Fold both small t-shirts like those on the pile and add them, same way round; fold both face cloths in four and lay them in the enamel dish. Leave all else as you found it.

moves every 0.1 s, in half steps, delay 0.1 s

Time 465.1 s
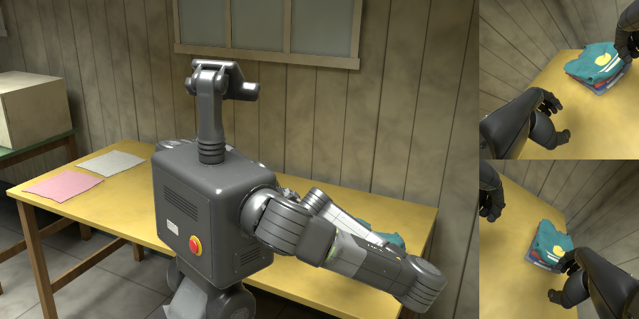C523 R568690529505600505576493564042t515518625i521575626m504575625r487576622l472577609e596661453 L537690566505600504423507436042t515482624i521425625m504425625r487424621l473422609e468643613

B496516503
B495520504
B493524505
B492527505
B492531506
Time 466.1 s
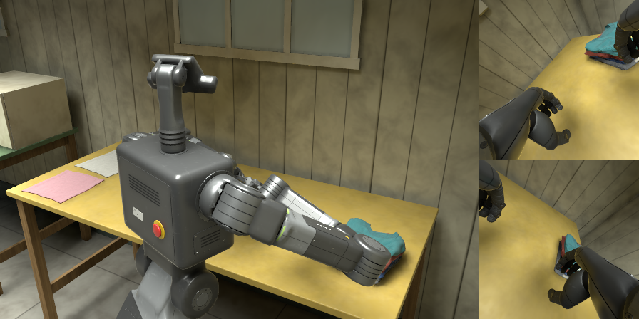C523 R540690551505600505574493567042t515518625i521575626m504575625r487576622l472577609e573661474 L507690586505600505426507433042t515482624i521425625m504425625r487424621l473422609e440643628

B486551510
B486553511
B485556511
B484558512
B483561512
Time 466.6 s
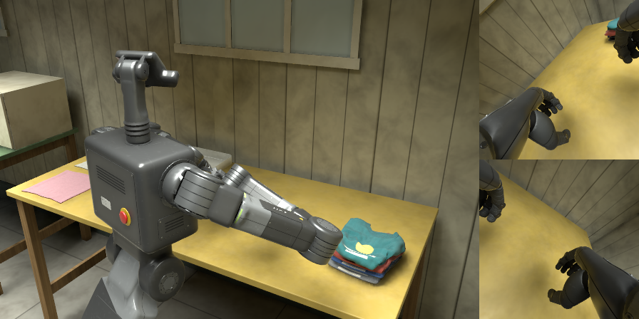C523 R509690572505600505570493571042t515518625i521575626m504575625r487576622l472577609e544661498 L475690606505600505429507430042t515482624i521425625m504425625r487424621l473422609e403643646

B483562512
B483564513
B483565513
B482567514
B481568514
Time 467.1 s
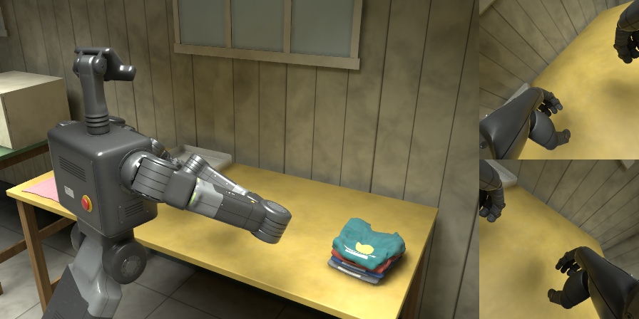C523 R475690594505600505567493574042t515518625i521575626m504575625r487576622l472577609e513661522 L439690626505600505433507426042t515482624i521425625m504425625r487424621l473422609e365643663

B481569514
B481570514
B481570514
B481570514
L500498498 B481569514
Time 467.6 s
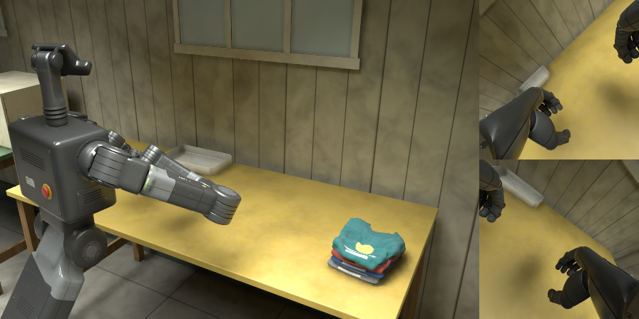C523 R436690616504600505563493578042t515518625i521575626m504575625r487576622l472577609e478661545 L398690646505600505437507423042t515482624i521425625m504425625r487424621l473422609e323643678

B481569514
B481568514
B482568514
B482568514
B482565513
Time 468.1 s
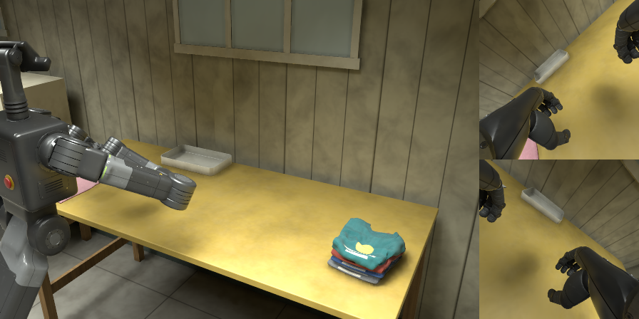C523 R397690635504600505558493581042t515518625i521575626m504575625r487576622l472577609e443661567 L358690663505600505441507419042t515482624i521425625m504425625r487424621l473422609e281643691

B482565513
B483562512
B484561512
R502498498 B484559512
B485557512
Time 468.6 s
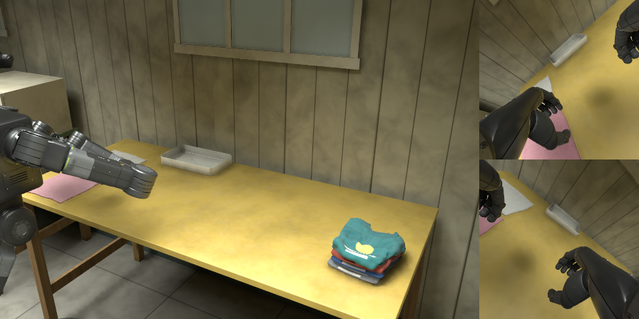C523 R361690650504600506555493584042t515518625i521575626m504575625r487576622l472577609e410661584 L321690676504600506445507417042t515482624i521425625m504425625r487424621l473422609e242643701

B485555511
B486550510
B487549510
B488546509
B489543508
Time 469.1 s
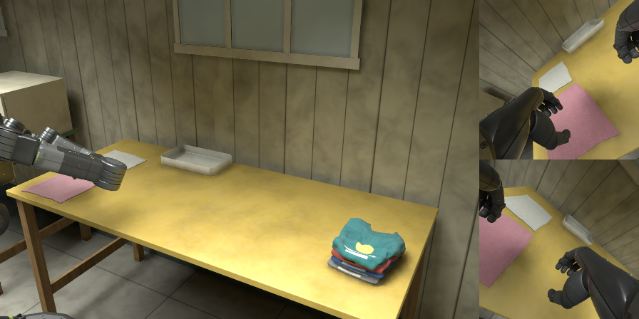C523 R331690661504600506551493586042t515518625i521575626m504575625r487576622l472577609e383661598 L290690686504600506448507415042t515482624i521425625m504425625r487424621l473422609e210643707

B489539508
B490535508
B491532507
B493528505
B494524504
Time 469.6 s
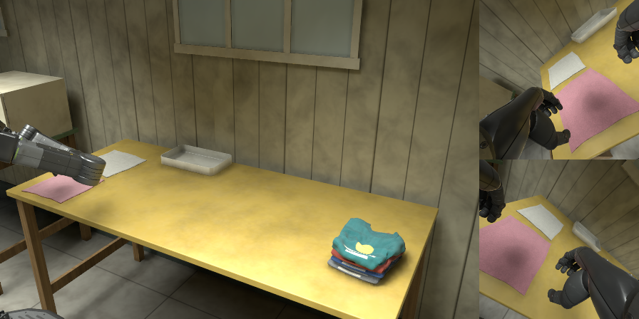C523 R310690668504600506549493587042t515518625i521575626m504575625r487576622l472577609e364661606 L268690691504600506451507413042t515482624i521425625m504425625r487424621l473422609e189643711

B495521504
B496516504
B497512503
B497509502
B498505501
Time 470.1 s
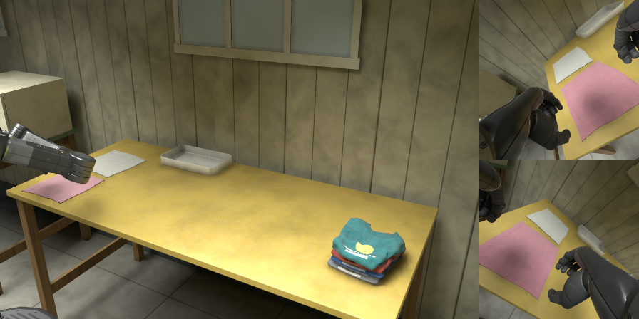C523 R301690671503600506548493588042t515518625i521575626m504575625r487576622l472577609e356661610 L259690694504600506452507413042t515482624i521425625m504425625r487424621l473422609e179643712

hold
hold
hold
R504504498500496500500 L500504500500504500500
R506510497500494500500 L498510500500510500500
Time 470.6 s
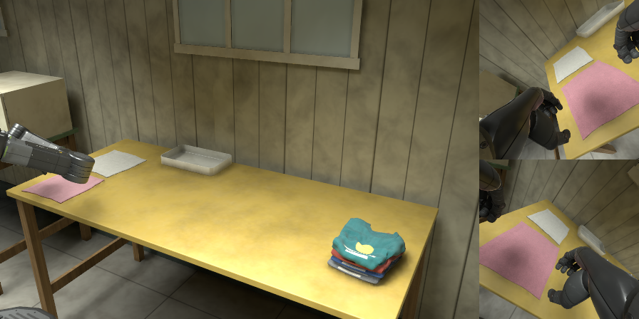C523 R301690671503600506547493588042t515518625i521575626m504575625r487576622l472577609e355661609 L259690694504600506451507413042t515482624i521425625m504425625r487424621l473422609e178643712

R507516495500492500500 L498516500500512500500
R507518495500490500500 L498516502500512500500
R509520495500488500500 L498518502500514500500
R509522495500490500500 L498522500500514500500
R508526497502490500500 L500526500500512500500
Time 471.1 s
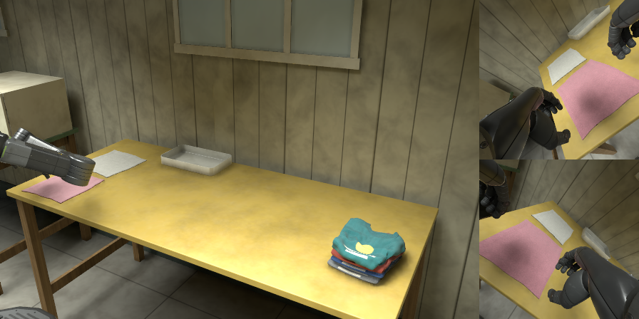C523 R303695670503600506539493592042t515518625i521575626m504575625r487576622l472577609e358661602 L258695695504600505441507420042t515482624i521425625m504425625r487424621l473422609e173644711

R504528499502490500500 L500528500500512500500
R504530499500492500500 L500528502502510500500
R502532500500492502500 L500532500500508500500
R502536502500492502500 L502534500500506500500
R502536502500494500500 L504536498500506500500e498510498
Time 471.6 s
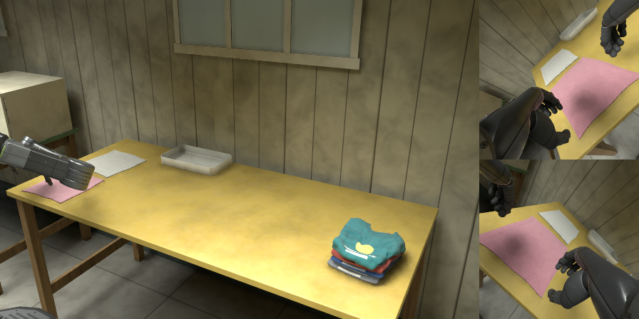C523 R304704670502600507532493595042t515518625i521575626m504575625r487576622l472577609e359662596 L259703695504600505435507425042t515482624i521425625m504425625r487424621l473422609e170647709

R502536502500494500500 L504538498500506500500
R502538502500494500500e501504490 L504538498500506500500
R502536502e499504490 L504536498500506498500
R500534500502498500500e497506492 L504534498
R500530500e495510491 L502532500
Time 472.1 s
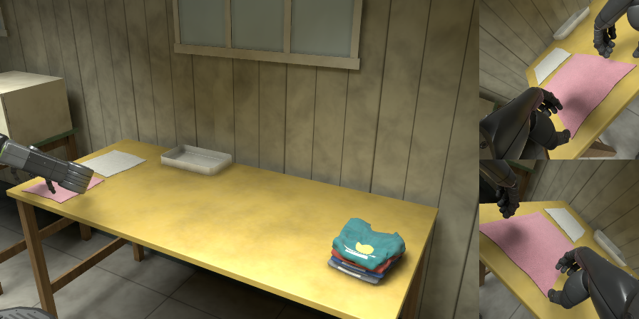C523 R305713671502600507528493596042t515518625i521575626m504575625r487576622l472577609e358664594 L260713694505600505431507428042t515482624i521425625m504425625r487424621l473422609e170651708

R500528500500498500500e495510493 L502528498
R500524500e495510495 L500524498
R498522498e496508497 L500522498
R498518498 L500520500
R500516500 L500516500
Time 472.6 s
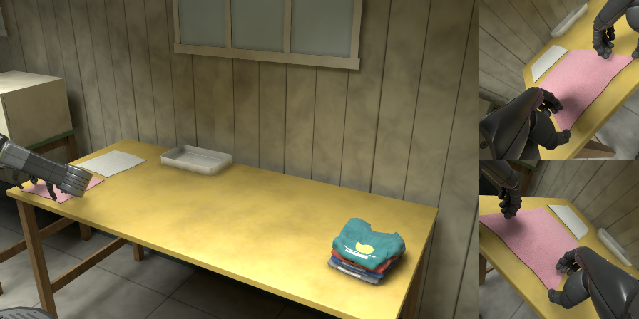C523 R305720671502600506527493596042t515518625i521575626m504575625r487576622l472577609e357666592 L260720694505600505431507428042t515482624i521425625m504425625r487424621l473422609e171654707

R500516500 L500514498
R498512500 L502512498
R498510500 L500510500
R500508500 L500508500
R500504500
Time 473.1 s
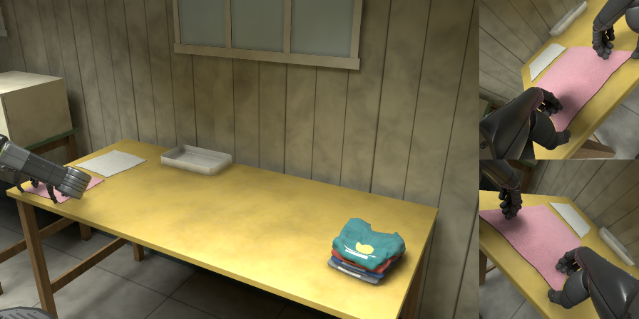C523 R304723671502600507527493596042t515518625i521575626m504575625r487576622l472577609e356668592 L260723694505600505431507428042t515482624i521425625m504425625r487424621l473422609e171656706

hold
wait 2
L500500500
R500500500t500504500i500497500m500498500r500497500l500496500 L500502500t500498500i500503500m500502500r500503500l500504500
R500500502t500506500i500495500m500495500r500495500l500494500 Lt500495500i500505500m500505500r500505500l500506500
R501500504t500506500i500494500r500495500l501494500 L502500502i500505500
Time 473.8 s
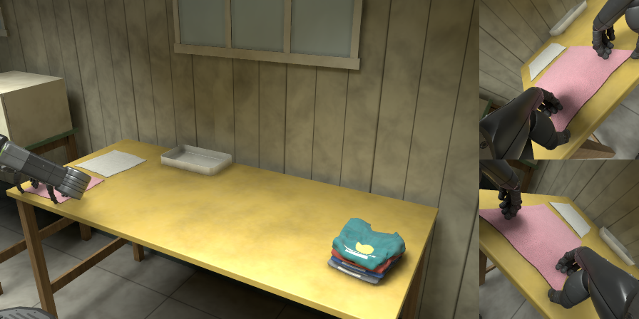C523 R304724671502600507527493596038t515521625i521573626m504573625r487573622l472574609e356668592 L260724694505600505431507428039t515480624i521427625m504427625r487427621l473426609e171656706

R501500506t500506500i500494500m500495500r500495500l501494500 L505500505i500505500m500505500r500505500l500505500
R503498506t500505500i500494500m500495500r500495500l500495500 L505500505t500496500i500505500m500505500r500505500l500505500
R503498506t500505500i500494500m500495500r500495500l500495500 L503500506i500505500m500504500r500505500l500505500
R503498506t500505500i500494500m500495500r500495500l500495500 L503498506t500496500i500505500m500505500r500505500l500505500
Rt500505500i500494500m500495500r500495500l500495500 L502498504t500496500i500505500m500505500r500505500l500505500
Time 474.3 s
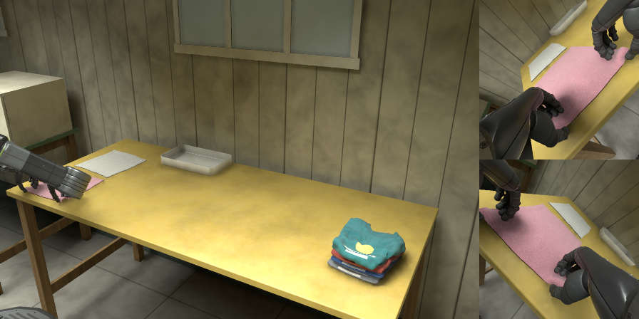C523 R305724673502600507527493596021t515529625i521564626m504565625r487566622l472565609e356668593 L261724695505600505431507428026t515475624i521434625m504434625r487434621l472433609e172656706

R501498504t500505500i500493500m500495500r500495500l500495500 L504498503t500496500i500505500m500504500r500505500l500505500
R501500504t500505500i500493500m500495500r500495500l500495500 L504500503t500496500i500506500m500505500r500505500l500505500
R503500506t500505500i500493499m500495500r500495500l500495500 L504500503t500496500i500506500m500505500r500505500l500505500
R503498506t500506500i500492499m500495500r500495500l500495500 L502498504t500495500i500506500m500504500r500505500l500505500
R501498504t500506499i500493499m500495500r500495500l500495500 L502498502t500495500i500506500m500505500r500505500l500505500
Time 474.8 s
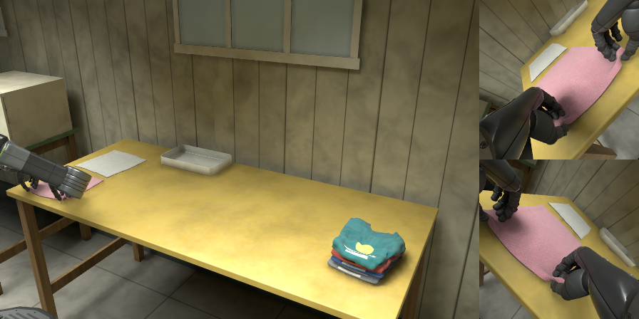C523 R305724674502600507527493596007t515535625i521555626m504558625r487558622l472557609e356668594 L263724697505600505431507428013t515469624i521442626m504441625r487442622l472441609e172656707

R501498504t500507499i500493499m500495500r500495500l500495500 L502500504t500495500i500507499m500505500r500505500l500505500
R501500504t500505499i500493498m500495500r500495500l500495500 L504500503t499495500i500507499m500505500r500505500l500505500
R501500506t500503499i500493498m500494499r500495500l500495500 L504498503t499495500i500507499m500505500r500505500l500505500
R501500506i499497499m500494499r500495500 Lt499494500i500506499m500505500r500505500l501505500
Ri499498499m500494499r500495500 L502500502t499497499m500506499r500505500
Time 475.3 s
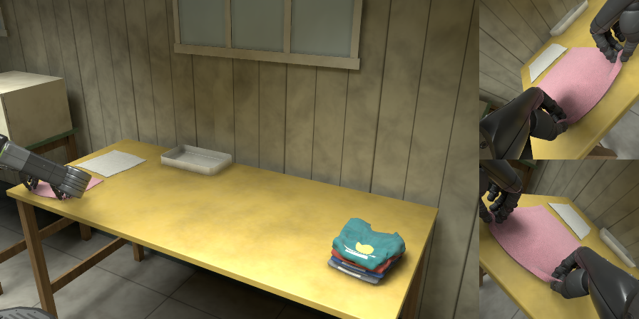C523 R306723676502600507527493596004t516533626i522552626m504552626r487550622l472550609e356668595 L263723697505600505431507428003t516466626i521449626m504447626r487450622l472449609e173656707

Rt500507498i499497499m500499499 Lt499495499i500503499m500502499
Rt501522492i499489495m500496497 Lt501478493i499511496m501506497
Rt504537483i498480491m500492495 Lt503462483i497519491m501510494
Rt506546474i497475487m501488493 Lt505453474i496525487m501513493
Lm501513493
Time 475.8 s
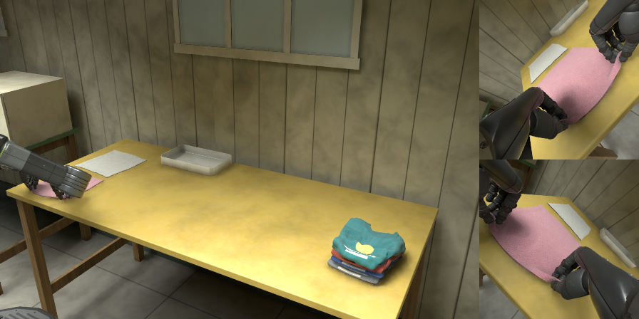C523 R306723676502600507527493596000t516536625i522552626m504551625r487547622l472549609e356668595 L264723698505600505431507428000t517464625i522449626m504450625r487453622l473451609e173656707

Lt505455474
Rt505543475
Lt505454474i496527486m503512494
hold
hold
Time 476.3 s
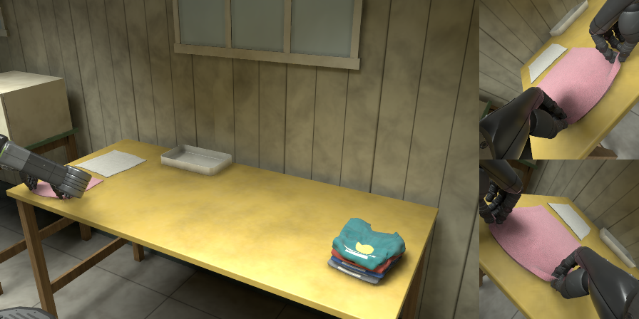C523 R306723676502600507527493596000t516537625i522552626m507551625r487547622l472549609e356668595 L264723698505600505431507428000t517463625i522449626m504451625r487453622l473451609e173656707

Lm501512493
hold
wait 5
R500486502498500502500 L500486502496500502500
R502472504495500505500 L501472504495500505500
R505462507493500505500 L505464507493500505500e506468515
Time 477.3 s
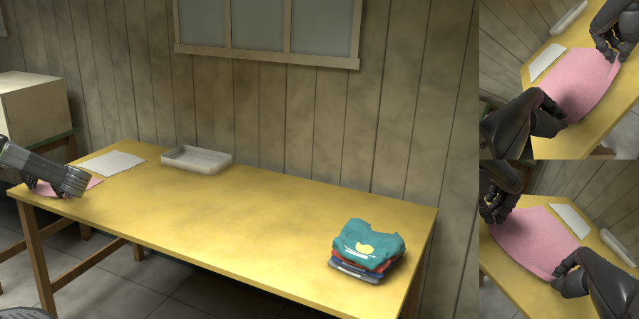C523 R306721676500600505527495596000t517537625i522552626m507551625r487547622l472549609e357667595 L264721698503600503431505428000t516463625i522449626m504451625r487453622l473451609e173654708

R505462511493500505500 L507464511492500503500
R508464513493500505500 L508464513492502503500
R508466517493500505500e509474521 L508464517492500503500
R510468519493500505500 L511468521493500505500
R511468523493500505500 L513468525491500505500
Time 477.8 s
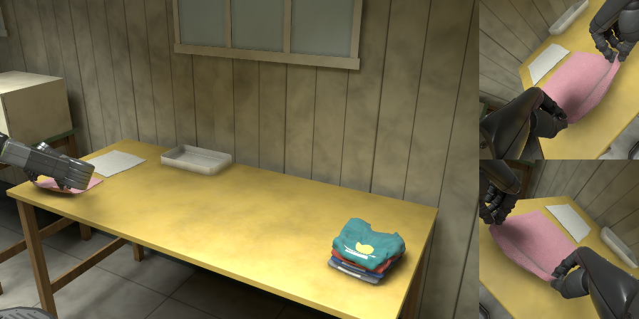C523 R308713680496600499528503596000t517537625i522552626m507551625r487547622l472549609e359661600 L266713702500600496431497428000t516463625i522449626m504452625r487453622l473451609e175647711

R515472524493500505500 L513472526490500503500t505454473
R515474526493500505500 L515474526492500503500
R518474530493500505500 L516476530492500503500
R516478532493500505500 L516478532493500505500
R518480534493500505500 L516480534493498505500
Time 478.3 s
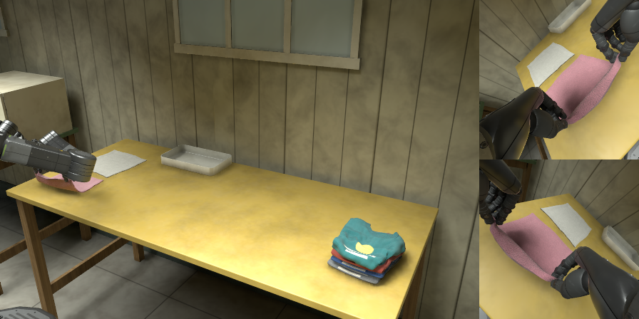C523 R312706687491599492527510596000t517537625i522552626m507551625r487547622l472549609e359657605 L270707709496599488431489429000t516463625i522449626m504452625r487453622l473451609e177641713

R518484534493500505500 L518482534492500503500e519480508
R518488534493500505500 L519488536492500503500e521482507
R519490536492500503500 L519492536492500503500
R519494536492500503500 L519494536492498503500
R519496536495502505500 L519496536493498505500
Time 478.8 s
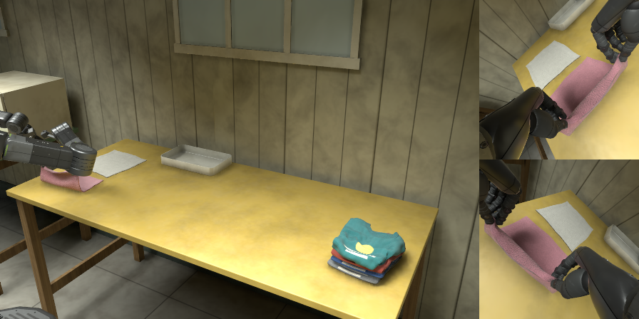C523 R317704696487598484527518595000t517537625i522552626m507551625r487547622l472549609e358654612 L275704718493598481432482429000t516463625i522449626m504452625r487453622l473451609e183638714

R518502534495502505500e491490525 L518500534493500505500
R520504534493500505500 L518504534492500503500
R520506532493500505500 L518508534492498503500
R516510532493500505500 L518512532492498503500
R516514530494502503500 L516514530495500505500
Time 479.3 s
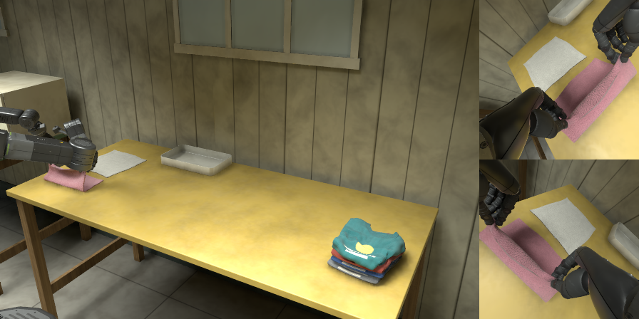C523 R322706705483596478526526593000t517537625i522552626m507551625r487547622l472549609e354653619 L280706727490596474433474430000t516464625i522449626m504452625r487453622l473451609e190638714

R516516528495502505500 L514516528495500505500
R515518524495500505500 L511518525492498503500
R513520523493500505500 L511522523492498503500
R511524521492500503500 L511524521492500503500
R508526519492502503500 L510526519493500505500
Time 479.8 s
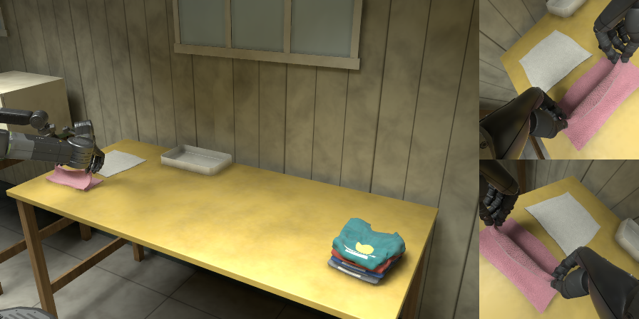C523 R325711711479594472526533591000t516537625i522551626m507551625r487547622l472549609e349654626 L283712734487594467435467432000t516464625i522449626m504452625r487453622l473451609e198642713

R508528513495502505500 L508528515493498505500
R505530511495502505500 L505530509492498503500
R505530507493502505500 L503530506494498503500
R501528504492500503500 L502528504494500503500
R500518500 L500518502496500502500
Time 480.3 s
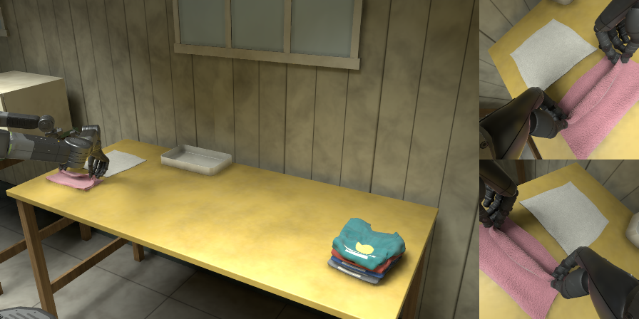C523 R327719714474591466525540588000t516537625i522551626m507551625r487547622l472549609e344656631 L284719737484591461436460434000t516464625i522449626m504452625r487453622l473451609e205646711

hold
R500500498500500500500
R499498496
hold
hold
hold
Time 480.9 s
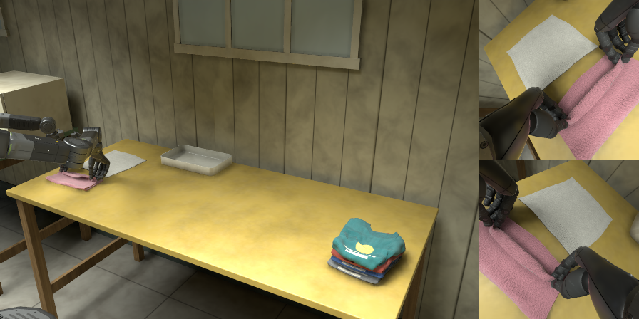C523 R327720714474590466525541588000t516537625i522551626m507551625r487547622l472549609e343657631 L284720737483590461437460434000t516464625i522449626m504452625r487453622l473451609e206647711

hold
L498496498
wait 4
R500496502502500500500t504539479i497479490m498491495r500503500l500502501 L502498502502500500500t504458478i497523489m501508495r500497500l499498501
R501494504506500497500t501518491i498497497m498503498r500508500l498510501 L504496503504500498500t501480491i499505497m500494499r500492500l498489501e504492501
R501494506508500497500t499492499i499515501m498514500r498523501l499521501 L505494505505500495500t499506498i500485500m500477502r498475502l498477501
R501496506508500497500t499482500i500517499m498517500r499524500l500523500 L502494504507500495500t499518499i500478499m500475500r499476500l500476500
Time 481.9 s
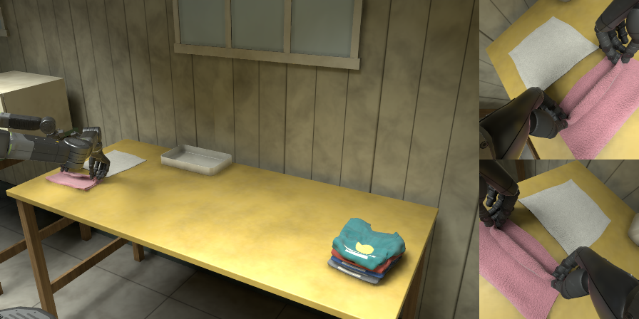C523 R327720715475592468525537589004t516538623i521556626m505556624r487556622l470559610e344657631 L285720738485591462436462433003t516462624i521445626m504443625r487443622l471440610e206646711

R501496506506500497500t499478501i500521499m498518501r501518500l501514499 L503496506507500495500t499522500i499478499m500480500r501483499
R503494506506500497500t499486501i500513499m499512501r502509499l502508499 L505494505505502495500t499515500i499487499m500492499r502493499l502493499
R503494508507500495500t500496500i500506500 L505494505505502495500t500504500i500497500m500498500
R503494508507498495500m500502500 L505494505508500497500m500501500
R501496506507498495500i500499500 L505496505510500497500
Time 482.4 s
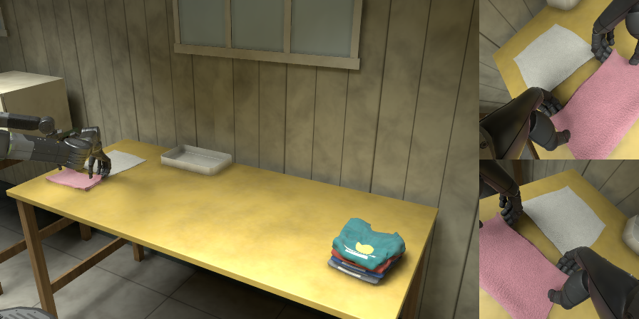C523 R328719718479594474526532591042t515519624i521575625m504575626r488575621l472576610e344657630 L287719740488594468434468432042t515482624i521425625m504425625r488426622l473424610e204645712

R503496506509500495500 L505496505509500495500
R503496506509500495500 L504496503507500495500
R503494508507500495500 L504494503507502495500
R501494508508498497500 L504494503509502495500
R501492506509498495500 L503494506509500495500
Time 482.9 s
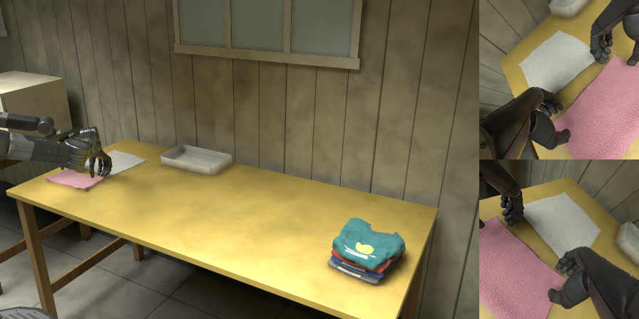C523 R329719720483596480527524593041t515519624i521575625m504575625r488575621l472576610e345657630 L288719742492597475432476430041t515481624i521426625m504426625r488426622l473424610e203645712

R502492504509500495500e507494493 L503492506508500497500
R502490504507500495500 L503490506508500497500
R504486501507498495500 L504486503507502495500
R502484502507498495500 L502484504507502495500
R502480502506498497500 L502480504508504497500
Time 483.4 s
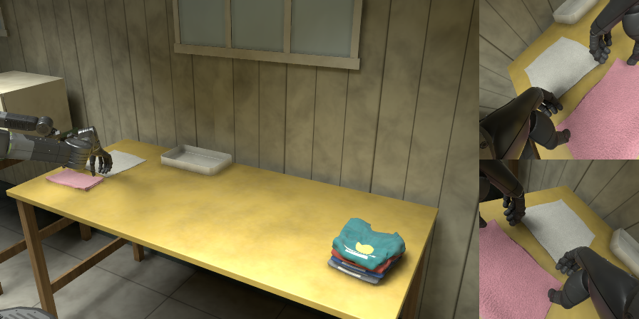C523 R330717722487598487526516595041t515519624i521575625m504575625r488575621l472576610e347656628 L289717744495598482431484429041t515481624i521426625m504426625r488426622l473424610e202644712

R502476500506496497500 L501478504508504497500
R506476499505496495500 L501476504508504497500
R506476497507496495500 L501474504506504497500
R502482498 L500482502504502498500
hold
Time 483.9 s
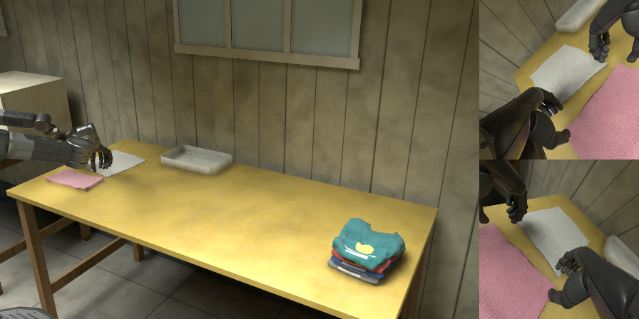C523 R331712722491599492524510597041t515519624i521575625m504575625r488575621l472576610e349655626 L290712745497599488429489431041t515481624i521426625m504426625r488426622l473424610e200642713

hold
hold
B503498499
B513490496
R502500500 B524481494
B530477492
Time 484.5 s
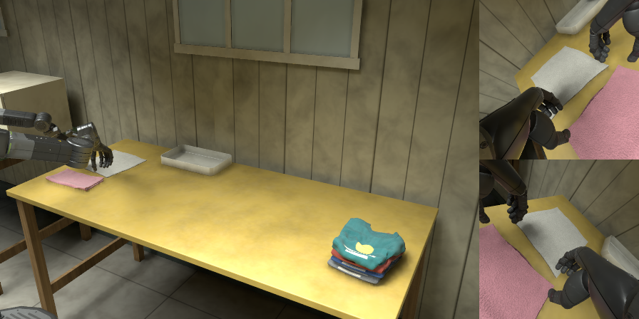C523 R335710723491599492525510596041t515519624i521575625m504575625r488575621l472576610e355655628 L293711746498599488428490431041t515481624i521426625m504426625r488426622l473424610e207642716

B526480493
B515488496
hold
hold
hold
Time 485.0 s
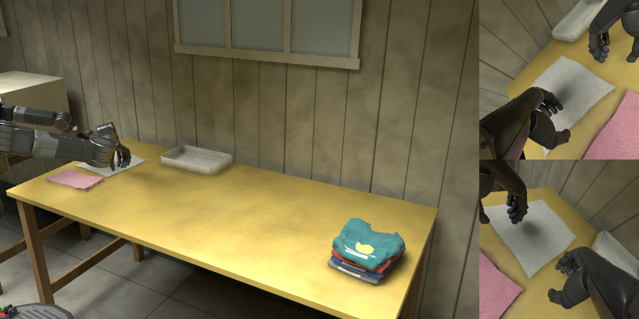C523 R349712726490599492526511596041t515519624i521575625m504575625r488575621l472576610e365654629 L309712750497599488427489432041t515481624i521426625m504426625r488426622l473424610e216642720

L502500500
hold
hold
hold
hold
